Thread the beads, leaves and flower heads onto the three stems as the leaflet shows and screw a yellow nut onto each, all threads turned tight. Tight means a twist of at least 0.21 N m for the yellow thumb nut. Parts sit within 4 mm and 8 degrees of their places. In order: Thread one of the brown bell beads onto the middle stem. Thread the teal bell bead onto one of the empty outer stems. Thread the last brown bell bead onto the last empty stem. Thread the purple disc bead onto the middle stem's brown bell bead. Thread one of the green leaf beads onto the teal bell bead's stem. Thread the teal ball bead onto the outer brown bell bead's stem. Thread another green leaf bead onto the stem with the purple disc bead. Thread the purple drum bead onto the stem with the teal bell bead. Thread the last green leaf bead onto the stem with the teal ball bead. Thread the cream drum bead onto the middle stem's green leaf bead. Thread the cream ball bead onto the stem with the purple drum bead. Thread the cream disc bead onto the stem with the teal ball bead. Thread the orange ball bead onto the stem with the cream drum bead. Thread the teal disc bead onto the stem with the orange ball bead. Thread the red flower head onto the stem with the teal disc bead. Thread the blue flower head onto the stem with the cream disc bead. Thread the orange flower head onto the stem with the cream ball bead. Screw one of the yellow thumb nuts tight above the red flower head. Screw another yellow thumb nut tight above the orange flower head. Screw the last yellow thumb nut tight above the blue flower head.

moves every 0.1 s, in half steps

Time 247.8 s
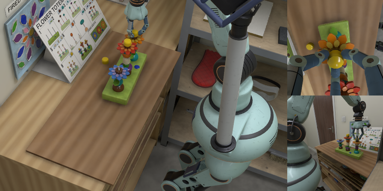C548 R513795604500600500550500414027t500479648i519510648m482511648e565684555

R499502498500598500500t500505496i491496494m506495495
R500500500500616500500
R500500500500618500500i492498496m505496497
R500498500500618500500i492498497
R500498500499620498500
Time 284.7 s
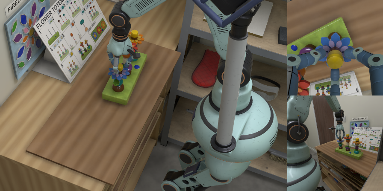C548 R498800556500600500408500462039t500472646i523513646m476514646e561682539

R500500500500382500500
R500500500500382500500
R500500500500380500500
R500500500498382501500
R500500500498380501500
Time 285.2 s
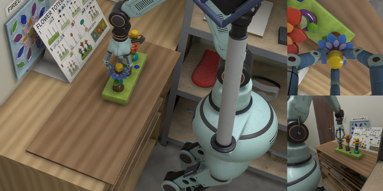C548 R498800556500600499494499400039t500472646i523513646m476514646e561682539

R500500500500382500500
R500500500501382502500
R500500500499382503500
R500500500498380501500
R500500500500408500500
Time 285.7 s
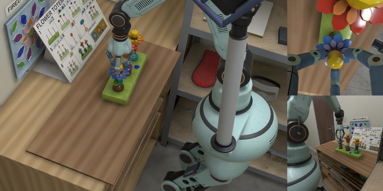C548 R497800556500600500586500450039t500472646i523513646m476514646e561682539

R500500500500456500500
hold
hold
R500500500500504500500t500506500i496498500m505497500
R500500500500510500500t500512500i491495500m510494500
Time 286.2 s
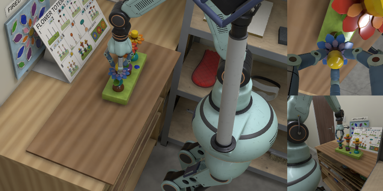C548 R498800556500600500590500457034t500475647i522513646m478512647e561682539

R500500500500516500500t500512500i491495500m510494500
R500500500500526500500t500500499i500500499m501500499
R500500500500560500500t500501497i497498497m505497496
R500502500502598499500t500504497i493497496m507495495
R500500500502614499500i494498497m505495497
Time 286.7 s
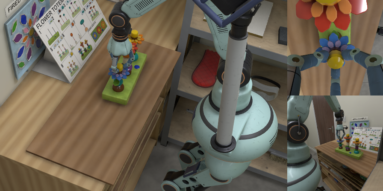C548 R497801556500600500553500415027t500479646i519510646m482511646e561682539

R500498500500618500500i493498497m505495497
R500498500500618500500
R500498500501620497500i494498498
R500498500499620498500
R500500500500620500500
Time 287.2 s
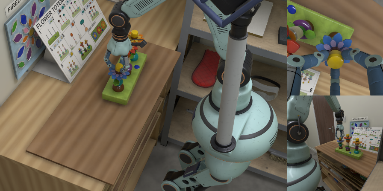C548 R497801556500600500447500415027t500479646i519510646m482510646e561682539

R500498500502620499500
R500498500502620499500
R500500500500620500500
R500498500500620500500
R500498500500618500500
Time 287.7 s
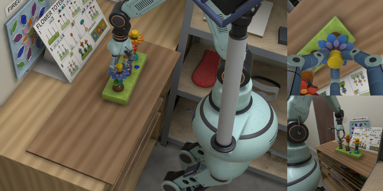C548 R498801556500600500401500512027t500479646i519510646m482510646e561682539

R499500498500618500500
R500500500500620500500
R500498500502618499500
R500498500502618499500
R498500501500618500500
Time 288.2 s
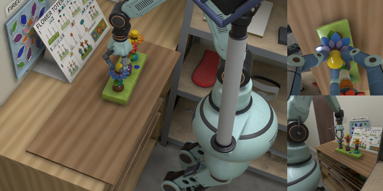C548 R498801556500600500457500590027t500479646i519510646m481510646e561682539

R498500501500620500500
R500498500502620499500
R500498500502620499500
R500500500502618499500
R500500500502620499500
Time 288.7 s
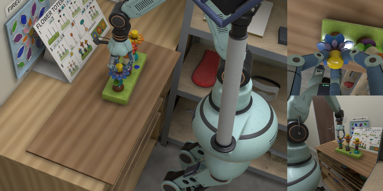C548 R498801556500600500571500570027t500479646i519510646m481510646e561682539

R500498500500620500500
R500498500500618500500
R500500500502612499500
R500500500502570499500
R500498500500526500500
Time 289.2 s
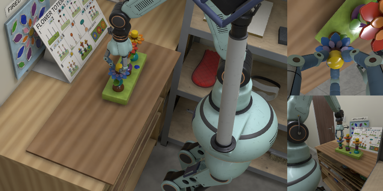C548 R498801556500600500600500491027t500479646i519511646m481510646e561682539

Rt500504498i496498498m503497499
Rt500503498i497499498m502498499
hold
Ri497499499
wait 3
R500498500500496500500t500502499i498499499m501499499
R500498500500492500500t500501500i500500499m501500500
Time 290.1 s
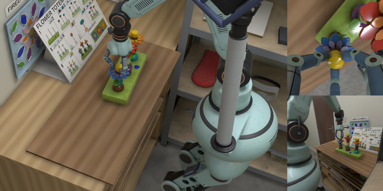C548 R497801556500600500600500493028t500478646i519511646m481511646e561682539

R502498499500486500500t500498500i502501500m498501500
R502498499500474500500t500496500i503502500m497502500
R500498500500438500500t500497500
R500500500500402500500i501500500
R500500500500384500500t500499500i501500500m499501500
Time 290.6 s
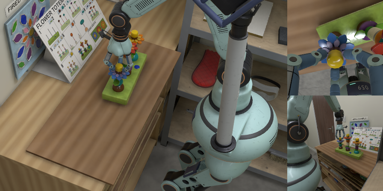C548 R498800556500600500588500548035t500475646i522513646m478513646e561682539

R500500500498382501500t500498500m499501500
R500500500498382501500t500498501i501501501
R501500502500382500500i501501501
R500500500500380500500
R500500500498380501500i501500500
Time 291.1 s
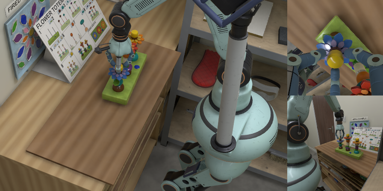C548 R498800556500600500494500600038t500473647i523514647m477513646e561682539

R500500500498382501500
R500500500498382501500
R500500500500382500500
R500500500500382500500
R500500500498382501500
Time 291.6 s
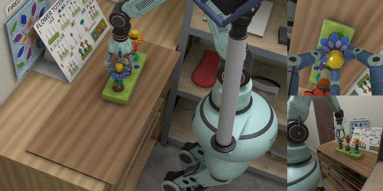C548 R498800556500600500408500539038t500473647i524513646m477513646e561682539

R500500500498380501500
R500500500500380500500
R500500500500382500500
R500500500498382501500
R500500500498380501500
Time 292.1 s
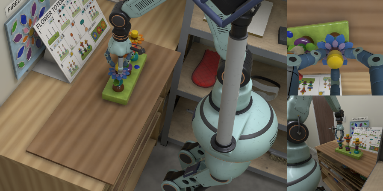C548 R498800556500600499425500433038t500473647i524513646m477513646e561682539

R500500500500382500500
R500500500500382500500
R500500500500380500500
R500500500498380501500
R500500500498382501500
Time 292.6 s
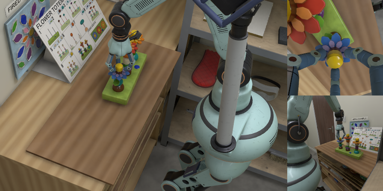C548 R498800556500600499527499404038t500473647i524513646m477513646e561682539

R500500500501382502500
R500500500501382502500
R500500500498390501500
R500500500500432500500
R500500500500476500500
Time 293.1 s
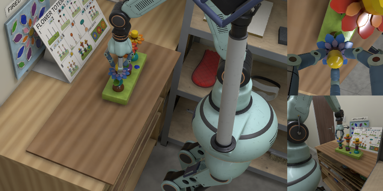C548 R498800556500600500591500458038t500473647i524513646m477513646e561682539

R500500500
hold
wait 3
R500502500
hold
hold
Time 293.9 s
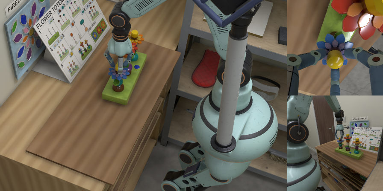C548 R498801556500600500591500458038t500473647i524513646m477513646e561682539

hold
R500500500500504500500t500512500i490494500m509495501
R500500500500508500500
R500500500500514500500t500508500i490494500m510494500
R500500500500524500500t500502497i497499497m502499497
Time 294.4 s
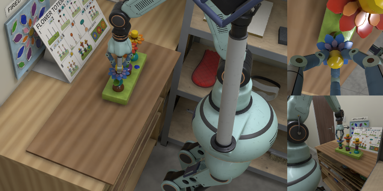C548 R498800556500600500587500451027t500479648i519510648m482511648e561682539

R500502500500560500500t500505496i492496495m506496495
R500502500502600499500i493497495m504496495
R500498500502616499500t500504498i495498497m503497498
R500498500500618500500t500504498i494498497m504496498
R500498500500620500500t500505498i493497497m505496498
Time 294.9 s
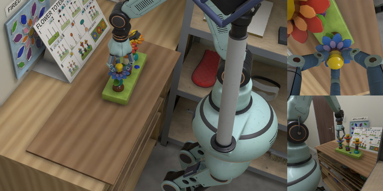C548 R498801556500600500511500401027t500479646i519511646m482511646e561682539

R500498500500618500500m506496497
R499498498500618500500
R500498500500620500500
R500498500501620497500t500506498
R500498500501618497500
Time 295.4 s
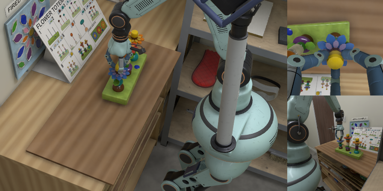C548 R498801556501600500415500447027t500479646i519510646m482511646e561682539

R500498500500618500500
R500498500501618502500
R500498500500620500500
R500498500500620500500m505495498
R500498500502618499500
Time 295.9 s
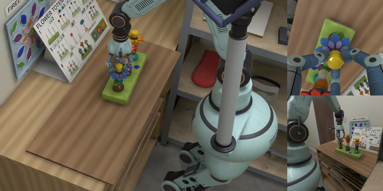C548 R498801556500600500416500554027t500479646i519510646m482511646e561682539

R500498500502618499500
R500498500500618500500
R500498500500618500500
R500498500500620500500
R500498500500618500500
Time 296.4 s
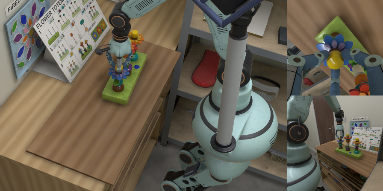C548 R498801556500600500511500599027t500479646i519511646m482511646e561682539

R500498500502618499500
R500498500502620499500
R500498500500620500500
R500498500500618500500
R500498500502618499500
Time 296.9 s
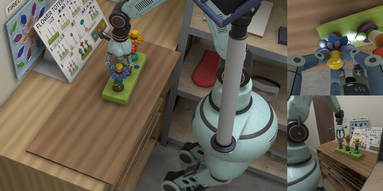C548 R497801556500600500594500533027t500479646i519511646m482511646e561682539

R500498500502610499500
R500498500500568500500
R500498500500524500500
R500498500500504500500t500504498i494497497m504495497
Rt500503498i496498498m503496498
Rt500502499i497498499m502497499
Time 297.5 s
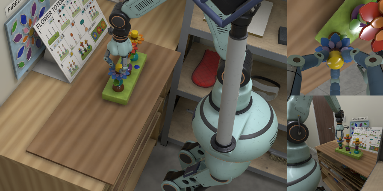C548 R498801556500600500600500492027t500479646i519511646m481511646e561682539

R500498500500496500500t500501500i499499500m501499500
R500498500500492500500t500499500i501501500m499501500
R500498500500486500500t500497500i503502500m498502500
R500500500500474500500t500495500i504502500m496503500
R502500499500440500500t500496500m497502500
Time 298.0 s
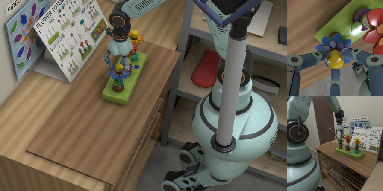C548 R497801556500600500600500510035t500475647i523513646m478513647e561682539

R502500499500402500500t500497500i501501500
R500500500498384501500i500501500m499500500
R500500500498382501500m499500500
R500500500500382500500i501500500
R500500500500382500500
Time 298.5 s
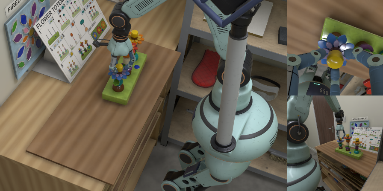C548 R498801556500600500548500588038t500473647i523514646m477514647e561682539

R500500500498382501500
R500500500498380501500
R500500500500380500500
R500500500500380500500
R500500500498382501500
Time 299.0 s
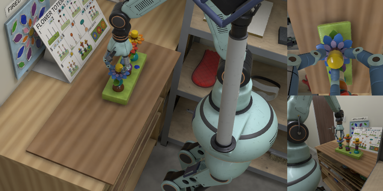C548 R498801556500600500433500574039t500473647i524513647m476514647e561682539

R500500500498382501500
R500500500500382500500
R500500500500382500500
R500500500498382501500
R500500500498382501500
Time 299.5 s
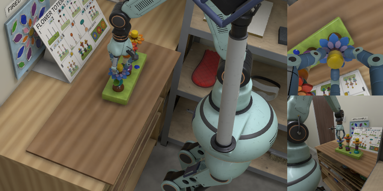C548 R498801556500600499404500473039t500473647i524513647m476514647e561682539

R500500500500382500500
R500500500500382500500
R498500501500380500500
R498500501500382500500
R500500500498382501500
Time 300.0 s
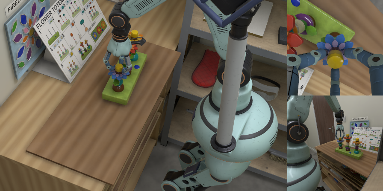C548 R497801556500600500482500402039t500473647i524513647m476514647e561682539

R502500499498380501500
R500500500501380502500
R500500500501382502500
R500500500500384500500
R500500500500388500500
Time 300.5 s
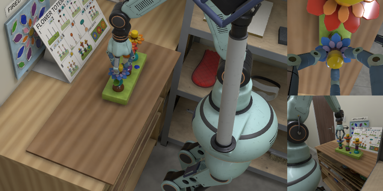C548 R498801556500600500581500441039t500473647i524513647m476514647e561682539

R500500500498432501500
R500500500500476500500
R500500500500496500500
hold
hold
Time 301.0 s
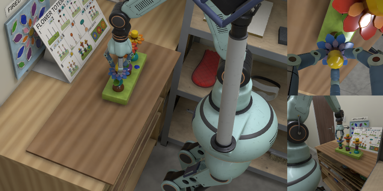C548 R498801556500600500591500459039t500473647i524513647m476514647e561682539

R500500500500504500500t500505500i496498500m505497500
R500500500500510500500
R500500500500514500500t500505500i496498500m505497500
R500500500500524500500t500505500i496498500m505497500
R500500500500562500500t500501500i496498500m503499500
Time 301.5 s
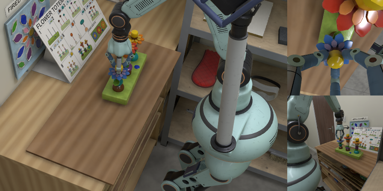C548 R497801556500600500582500443028t500478647i520511647m482511647e561682539

R500500500502600499500i499500500m502499499
R502502499501614497500t500510496i488494495m512492494
R500502500500618500500t500519491i478488487m522486486
R500500500500618500500t500525487i472485481m528483480
R502500499500618500500i472485481
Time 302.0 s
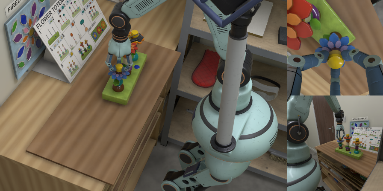C548 R497801556500600500489500401024t500480646i518510646m483509646e561682539

R502498499499620498500
R502498499499620498500m527484482
R502498499502620499500i474484482
R501498497502618499500
R499498498500618500500
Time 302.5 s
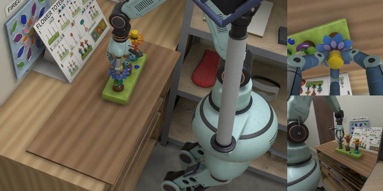C548 R498801556500600500405500467024t500480646i518510646m483509646e561682539

R499498498500618500500
R499498498500618500500
R499498498500620500500
R499498498500620500500
R499498498500620500500
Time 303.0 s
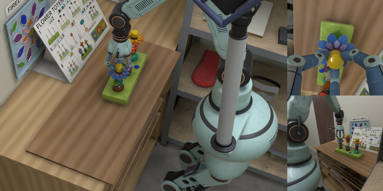C548 R498801556500600500429500571024t500480646i518510646m483509646e561682539

R499498498500618500500
R497498499502620499500
R497498499502618499500
R498498501500620500500
R498498501500620500500
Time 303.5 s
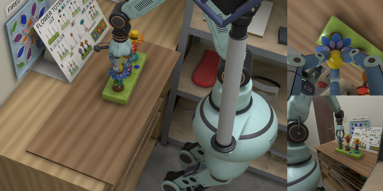C548 R498801556500600499533501594024t500480646i518510646m483509646e561682539

R498498501502618499500
R498498501502620499500
R500498500502618499500
R500498500502618499500
R501498502502610499500t500520490i476485485m524486485
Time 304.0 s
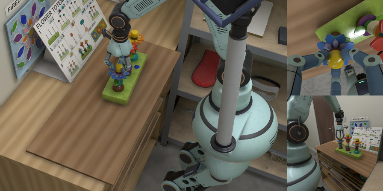C548 R498801556500600500599500512024t500480646i519508646m485512646e561682539

R501498502500570500500t500516492i480489489m518487489
R501498502500526500500i479493489m516484489
Rt500518491i474494487m517481487
Rt500521489i472493484m519478484
Rt500517492i477494489m518486489
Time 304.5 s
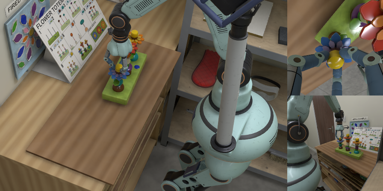C548 R498802556500600500600500491024t500480646i520505645m486513646e561682539

R501498502500498500500t500506498i492498497m506494497
R501498502500496500500t500499500i501500500m499501500
R501498502500494500500t500497500i503501500m497501500
R500500500500492500500t500495500i504502500m496502500
R500500500500488500500t500494500i504506500m493501500
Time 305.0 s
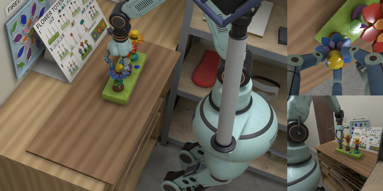C548 R498801556500600500600500497032t500476646i524507646m483516646e561682539

R500500500500478500500t500496500i502506501m493500500
R500500500500450500500i500505501m495499500
R500500500500420500500m498498500
R500500500500408500500
R500500500500404500500i499501500
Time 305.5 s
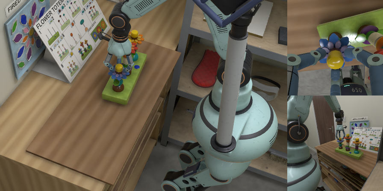C548 R497801556500600500588500548039t500473646i524513647m477514647e561682539

R500500500498404501500
R500500500498406501500
R500500500500404500500
R500500500500404500500
R500500500500404500500
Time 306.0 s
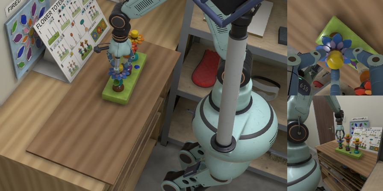C548 R497801556500600500508500600039t500473646i524514647m477514646e561682539

R500500500498412501500
R500500500498444501500
R500500500500480500500
hold
hold
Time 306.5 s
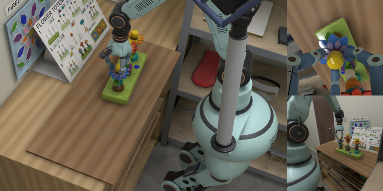C548 R497801556500600500473500596039t500473646i524514647m477514646e561682539

R501500502500504500500t500504500i495497500m504497500
R501500502500510500500
R500500500500514500500t500504500i495497500m504497500
R499500498500524500500t500504500i495497500m504498500
R500500500500552500500t500504500i495497500m504498500
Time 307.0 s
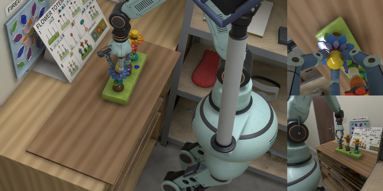C548 R497801556500600500490500599028t500478647i519510647m481512647e561682539

R500500500500580500500t500503499i494497497m505497498
R500500500500594500500t500511495i482492490m516489491
R502500499502594499500t500519490i472489482m524482483
R502500499502596499500t500521488i468491480m525478480
R502498499500598500500i468493481m523477481
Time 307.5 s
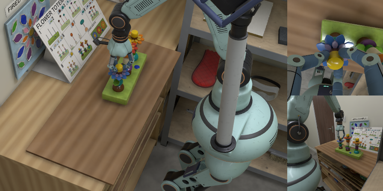C548 R497802556500600500570500572024t500480645i520504646m487515645e561682539

R500498500500596500500i467494481m521475482
R500498500500590500500i466496481m519474482
R500496500500570500500t500520490i465496481m518472483
R500500500500486500500i465498481m516470482
Ri467501483m515467482
